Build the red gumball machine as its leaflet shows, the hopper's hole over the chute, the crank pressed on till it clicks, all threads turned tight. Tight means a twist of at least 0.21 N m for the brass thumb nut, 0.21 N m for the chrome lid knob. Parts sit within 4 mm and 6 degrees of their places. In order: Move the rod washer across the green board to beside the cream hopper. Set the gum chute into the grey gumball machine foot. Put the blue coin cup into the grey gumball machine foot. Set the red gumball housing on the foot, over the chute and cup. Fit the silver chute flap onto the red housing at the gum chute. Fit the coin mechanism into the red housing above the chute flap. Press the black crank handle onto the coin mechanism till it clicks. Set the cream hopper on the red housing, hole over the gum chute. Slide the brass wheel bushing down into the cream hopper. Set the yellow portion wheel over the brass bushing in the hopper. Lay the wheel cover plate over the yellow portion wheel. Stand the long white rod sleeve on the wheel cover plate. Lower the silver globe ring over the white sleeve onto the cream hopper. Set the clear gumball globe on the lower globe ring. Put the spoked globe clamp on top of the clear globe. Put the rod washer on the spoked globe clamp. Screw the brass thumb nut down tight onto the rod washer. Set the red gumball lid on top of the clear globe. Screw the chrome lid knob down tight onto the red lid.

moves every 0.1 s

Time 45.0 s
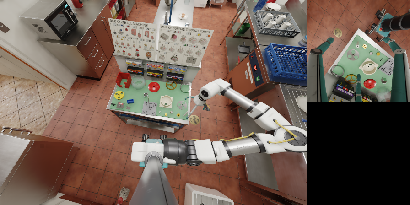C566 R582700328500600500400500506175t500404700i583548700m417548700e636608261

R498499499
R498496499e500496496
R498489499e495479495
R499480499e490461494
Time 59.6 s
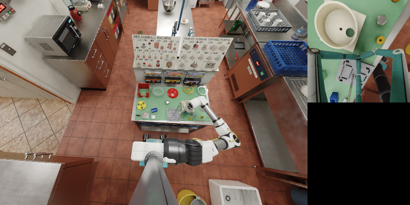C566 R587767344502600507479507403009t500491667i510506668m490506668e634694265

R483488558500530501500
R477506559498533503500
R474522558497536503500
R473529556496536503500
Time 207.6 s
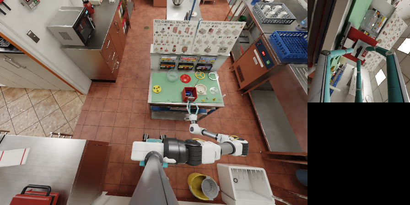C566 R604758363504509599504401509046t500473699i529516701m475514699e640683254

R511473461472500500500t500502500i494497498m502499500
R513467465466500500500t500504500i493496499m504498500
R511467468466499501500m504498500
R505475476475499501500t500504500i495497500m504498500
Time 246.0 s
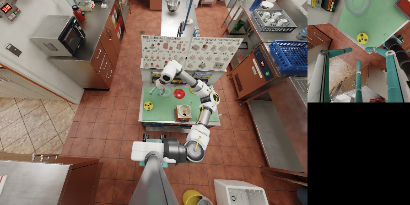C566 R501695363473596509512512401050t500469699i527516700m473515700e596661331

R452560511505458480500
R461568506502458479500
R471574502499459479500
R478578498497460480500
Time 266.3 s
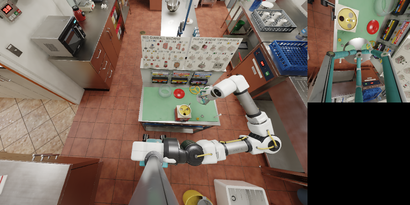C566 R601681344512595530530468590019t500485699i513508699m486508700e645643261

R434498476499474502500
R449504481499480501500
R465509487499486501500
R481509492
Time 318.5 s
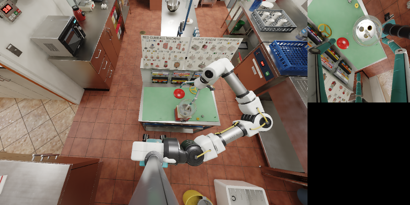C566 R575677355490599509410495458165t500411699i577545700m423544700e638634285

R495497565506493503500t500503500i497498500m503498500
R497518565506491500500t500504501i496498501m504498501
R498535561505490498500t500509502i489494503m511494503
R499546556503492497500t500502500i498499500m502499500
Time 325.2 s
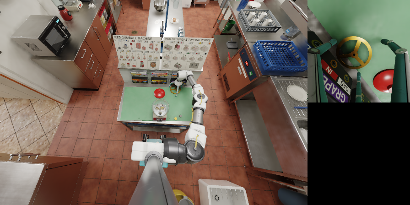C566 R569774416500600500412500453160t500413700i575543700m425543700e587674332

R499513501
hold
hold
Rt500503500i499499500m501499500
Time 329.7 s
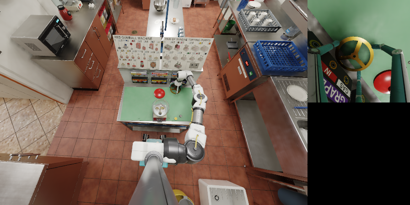C566 R569775416500600500412500453123t500424700i545526699m435538700e588674332

R498479470
R497470468500498500500
R493453470500488500500
R489439471499476500500
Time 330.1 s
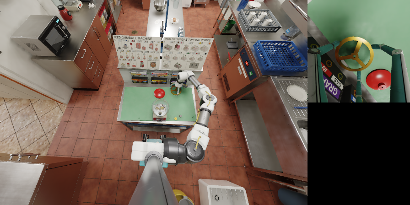C566 R568767406500600501413501450123t500424700i545526699m435538700e601668326

R485429472499465500500
R483424473499458500500
R482422473499455500500e518461490
R482421474500454500500
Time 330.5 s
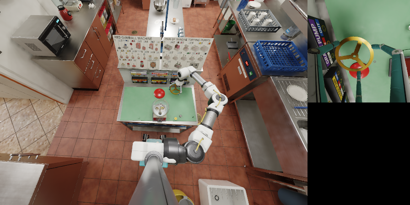C566 R564744398500600501441501419123t500424700i545526699m435538700e609656322

R481421473500454499500
R481422472500454499500
R480423470499454499500
R479424469499455500500
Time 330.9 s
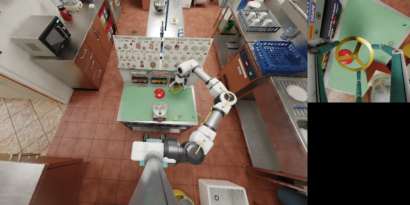C566 R558720390501600502489502401123t500424700i545526699m435538700e613644319

R477426466499456500500
R475428464500457500500
R471433459500458500500
R467439454500458500500e499473494
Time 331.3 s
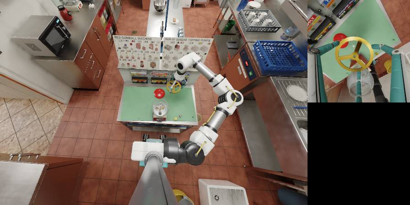C566 R550697379500600502538502407123t500424700i545526699m435538700e614635317

R461450448500457500500
R456461442499456499500
R452475438499456499500
R450487437499456499500
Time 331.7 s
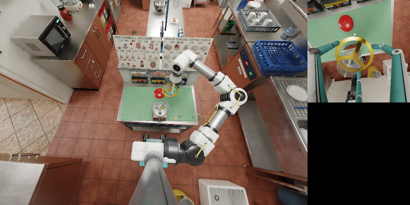C566 R537682362500600502577501436123t500424700i545526699m435538700e612628317

R450496437498457499500
R453501441498460499500
R463509454498470500500
R475515469499480500500
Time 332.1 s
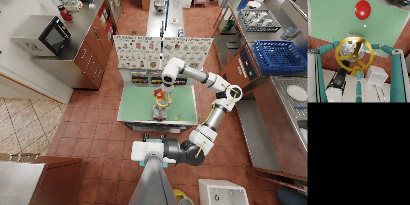C566 R523682343501600501597499476123t500424700i545526699m435538700e606627322

R487513483
hold
R498501497
hold
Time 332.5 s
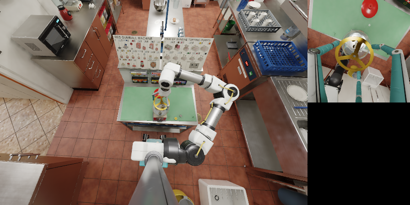C566 R520686339501600501599500485123t500424700i545526699m435538700e605629323

R499499499499500500500
hold
hold
R498500500
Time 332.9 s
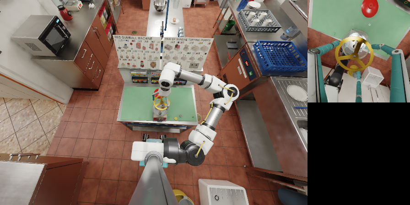C566 R520686339501600500599499485123t500424700i545526699m435538700e605629323

R497502502
hold
hold
hold
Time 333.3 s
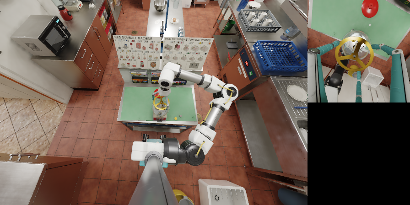C566 R520687340501600500599499485123t500424700i545526699m435538700e605629324

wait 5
R498499498
hold
hold
R499499499500501500500
R499500500
R499501501
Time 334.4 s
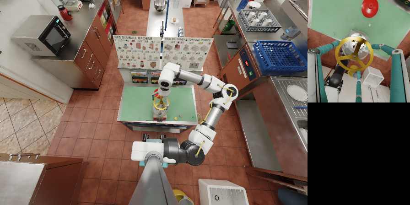C566 R520688340501600500599499484123t500424700i545526699m435538700e605630324

R499503500500501501500
R499504500
R499505499e504501497
hold
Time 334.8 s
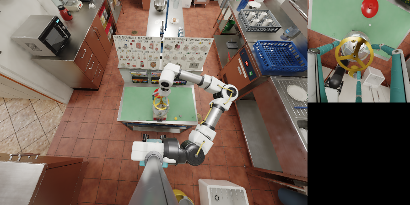C566 R520689341500600500599500483123t500424700i545526699m435538700e605631324

R498501498
hold
hold
hold
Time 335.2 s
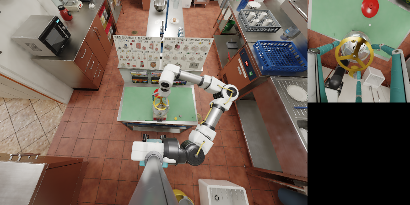C566 R520690340500600500599500483123t500424700i545526699m435538700e605630324

R498507499500499499500
R498516499
R498525499
R499526499
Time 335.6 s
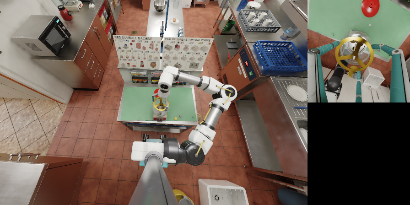C566 R520696341501600500599499484123t500424700i545526699m435538700e605632324

R499519499
R499510498
hold
hold
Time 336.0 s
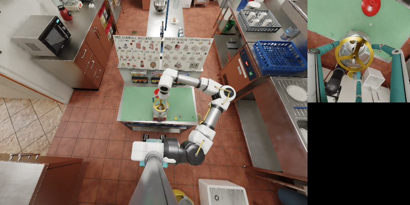C566 R520700340501600500599499484123t500424700i545526699m435538700e606635325

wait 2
R499499500
R499501500501500501500
R499503500
R499504499
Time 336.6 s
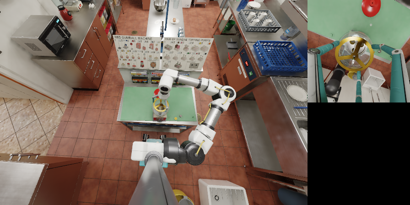C566 R520701341500600501599500484123t500424700i545526699m435538700e606636324

R499504499
R498504499
R498503499
Rm520490502
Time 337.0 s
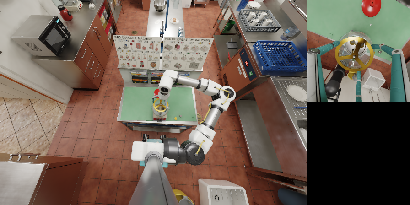C566 R520703341500600501599500484123t500424700i545526699m435538700e606637324

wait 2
R499500499t500507501i491495500m510494502
Rt500499500i499500500m500499500
Ri501500500m499500500
Rt500498500i501501500m499501500
Rt500498500i502501500m499501500
Rt500498500i502501500m498501500
Rt500492500i511506500m493504500
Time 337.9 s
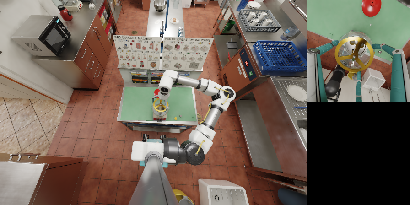C566 R520703341500600501599501484130t500420700i548528700m432540700e606637324

Rt500487500i520511500m488506500
Rt500491500i522512500m491505500
Rt500498500i517509500m497501500
Rt500503500m502499500
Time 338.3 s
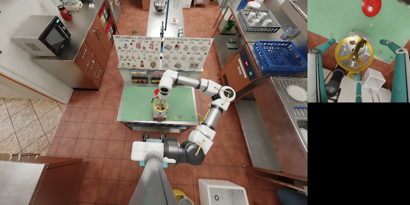C566 R520703341500600501599501484164t500410700i573542700m422545700e606637324

Rt500504500m503498500
Rm503498500
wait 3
R499492500
R501479502500498500500
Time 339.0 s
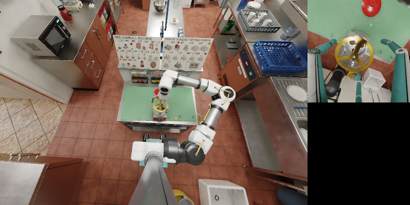C566 R520703341500600501599501484160t500413700i575543700m425543700e606637324

R505472512501494500500
R511473525501488501500
R519486540501485501500t500505500i496498500m504498500
R525504551500484502500t500510500i491495500m509495500
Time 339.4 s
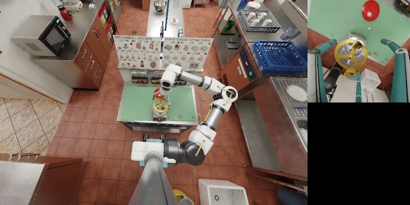C566 R523695348499600501600501494157t500415700i574542700m427542700e608635323

R528525554499488501500t500511500i491495500m509495500e512518494
R526544549497494500500t500511499i491495499m509495499
R521558540497499499500t500511500i491495500m509495500
R515567532498501499500t500512500i490494500m510494500
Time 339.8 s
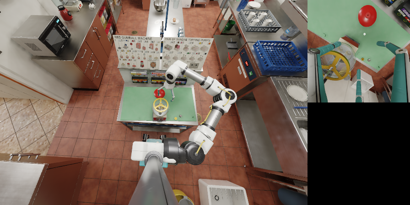C566 R531706364498600498600502504127t500431699i561535699m439535699e610642322

R509572527499501499500t500512500i489494500m510494500
R505574523500500499500t500511500i490494500m510494500
R502575520501499499500t500512500i490494500m510494500
R500576517502498499500t500512500i490494500m510494500
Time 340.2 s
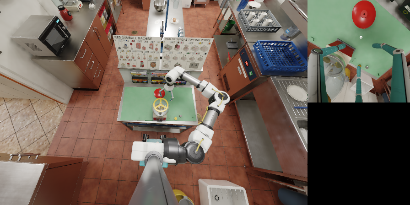C566 R534730372499600496600502503097t500446700i548528700m452528700e608653324

R498576516503497499500t500512498i490494500m510494500e489533505
R498577515503496499500t500512486i490494492m510494492e487533505
R496575513503496499500t500512477i490494482m510494482
R496572511503497500500t500512473i490494472m510494472
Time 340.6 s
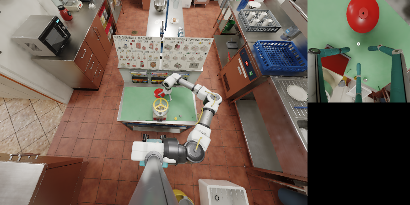C566 R534755378500600498600500507061t500464685i533519690m467519690e603664327

R496566506503497500500t500511483i491495477m509495477
R496559500t500510492i491495487m509495487
R496544496t500509498i491495496m509495496
R497526496i491495499m509495499
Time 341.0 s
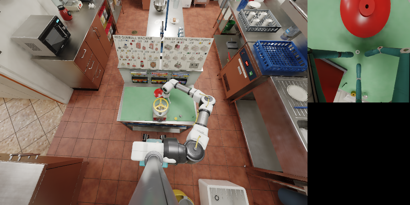C566 R533776379500600500600500510033t500478668i521512668m480512668e599673327

Rt500505500i495498500m504498500
Rt500504500i496498500m504498500
Rt500505497i495497497m506497497
Rt500501500i499499500m502499500
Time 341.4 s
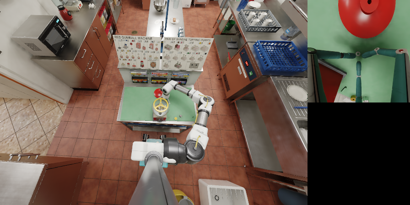C566 R533778379500600500600500510020t500484667i514509667m485509667e598675327

R499500499t500504498i496498498m503498498
R498508498t500499502i501501502m498501502
R498516498500501500500
R498520497
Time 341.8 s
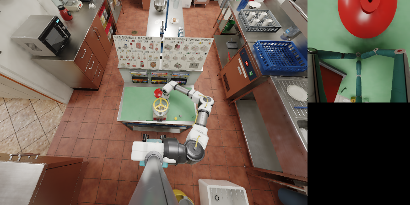C566 R533781379500600500600500510017t500485667i513508667m487508667e598676327

R498518498
R499511498
hold
hold
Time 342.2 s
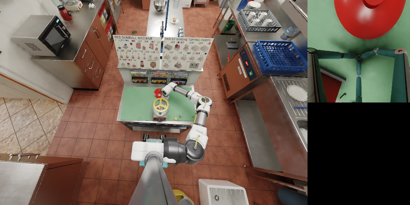C566 R533786379500600500600500509018t500485668i513508668m486508668e597679326

hold
hold
hold
hold
R500499500
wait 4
R499500499
hold
hold
Rt500503500i498498500m502498500
Rt500505500i496497500m504497500
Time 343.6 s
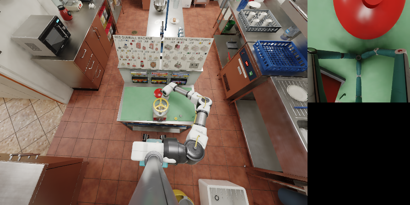C566 R533786379500600500600500509017t500485667i513508668m487508668e597679327

Ri496497500m504497500
Rt500505500i495498500m505498500
Rt500505501i499500500m501500500
Rt500501500
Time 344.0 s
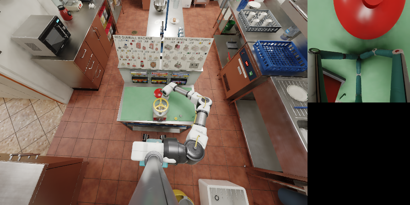C566 R533786379500600500600500509009t500491668i510506669m490506669e597679327

Rt500501498i496497497m504498497
Ri496497497
Rt500501499
Rm503498499
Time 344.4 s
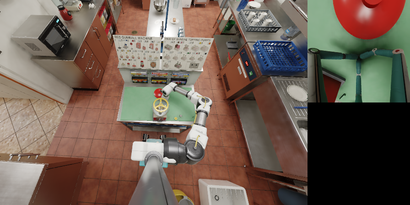C566 R533786379500600500600500509009t500490667i510505668m490505668e597679326

R499499499
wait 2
R500485501
R500469503
R498448501500498499500
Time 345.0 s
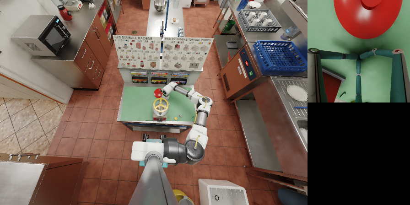C566 R533782379500600500600500509009t500490667i510505668m490505668e598677326

R495433495500497498500
R492423490500495497500
R492418487501494496500
R491417485501494496500
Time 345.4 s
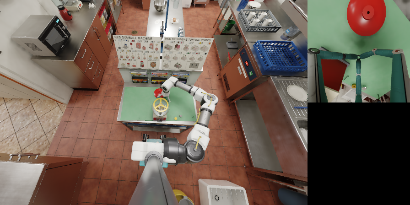C566 R532760377502600501599498513009t500490667i510505668m490505668e601666327

R490416484500494496500
R490416483500493496500
R490417482500491496500i497499499m503499498e501457502
R490417481500488497500e500457500
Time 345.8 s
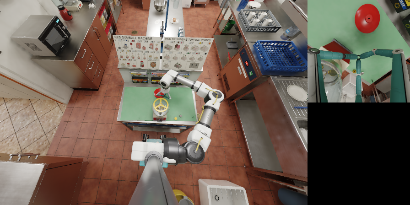C566 R529733373506600503598494521009t500490667i510505668m490505668e602652328

R489419478499484497500e499457499
R487422473498477497500
R485426466497469497500
R482436455497462499500
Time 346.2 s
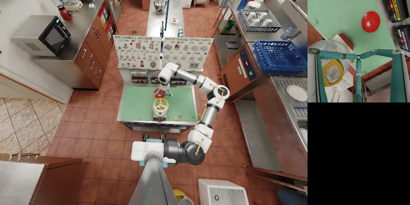C566 R526708365508600504590491543009t500490667i510505668m490505668e601639328

R480446444496459502500
R481458437495460504500
R483469438495465505500
R486484450495474504500
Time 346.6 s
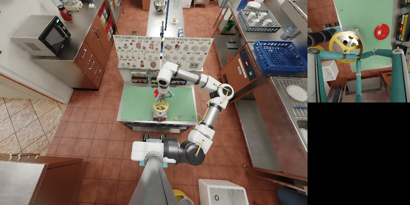C566 R520692347503600503563496578009t500490667i510505668m490505668e602633326

R490497466496483503500
R493503481
hold
R498501496
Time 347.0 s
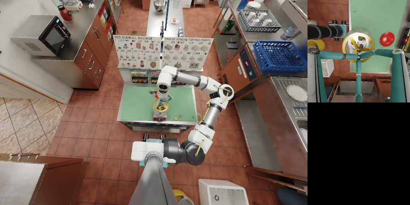C566 R517692338501600500550500586009t500490667i510505668m490505668e603634326

hold
hold
hold
R499505499500499501500
R499512499
